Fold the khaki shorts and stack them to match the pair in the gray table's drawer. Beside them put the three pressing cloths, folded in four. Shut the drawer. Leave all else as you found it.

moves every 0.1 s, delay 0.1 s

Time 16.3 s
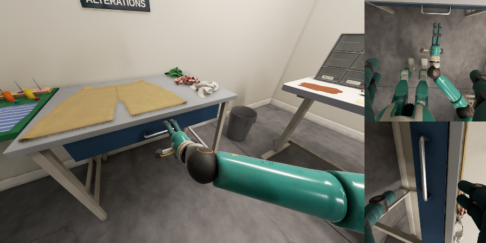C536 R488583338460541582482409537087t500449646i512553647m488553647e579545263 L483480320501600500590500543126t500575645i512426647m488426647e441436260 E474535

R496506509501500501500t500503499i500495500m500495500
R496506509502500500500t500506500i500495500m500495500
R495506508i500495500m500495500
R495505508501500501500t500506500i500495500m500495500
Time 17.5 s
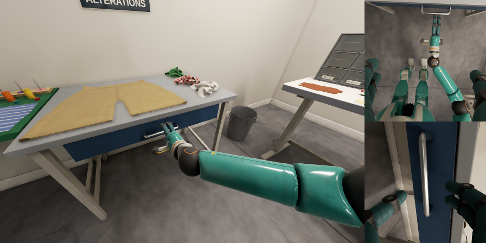C536 R482590349459536584484407532052t500466646i512535647m488535647e567544267 L483480320501600500590500543126t500575645i512426647m488426647e441436260 E474535

R497503508t500505500i500495500m500495500
R496503508t500505500i500495500m500495500
R496503507t500505500i500491500m500491500
R496504507t500505500i500495500m500495500
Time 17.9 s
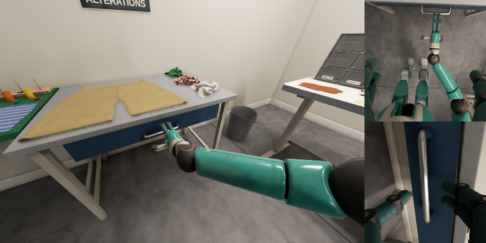C536 R480592353459536584484407532041t500471646i512529647m488529647e564543269 L483480320501600500590500543126t500575645i512426647m488426647e441436260 E474535

R496504508t500505500i500495500m500495500
R496502508t500505500i500495500m500495500
R497502506t500505500i500495500m500495500
R498502505t500505500i500495500m500495500
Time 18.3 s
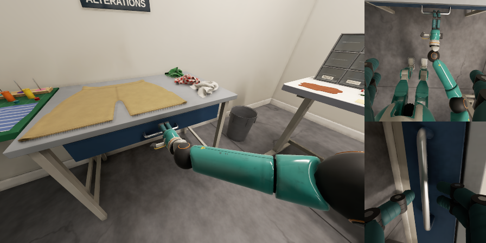C536 R479593356459536584484407532028t500477646i512523647m488523647e560542271 L483480320501600500590500543126t500575645i512426647m488426647e441436260 E474535

R498502504t500505500i500495500m500495500
R498502503t500504500i500495500m500495500
R499502503t500506498i500496499m500496499
R499501503t500512495i500491497m500491497
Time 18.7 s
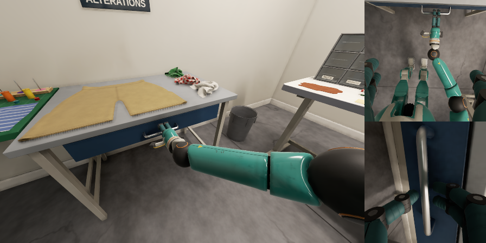C536 R478594358459536584484407532017t500483646i512517647m488517647e558542272 L483480320501600500590500543126t500575645i512426647m488426647e441436260 E474535

R499500503t500502499i500498499m500498499
R499501503t500504499i500496499m500496499
R498500503t500495503i500503502m500503502
Rt500494503
